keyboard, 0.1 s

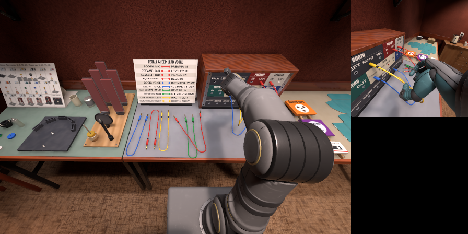R 301 429 520, 0 80 59, 100 0 0, 14, tips 14 21 91, 14 58 92, 5 37 63. Base. Head 0 49. Camera 710, 0 75 66, 100 0 0

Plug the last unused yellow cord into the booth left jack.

B 1 27 0.0
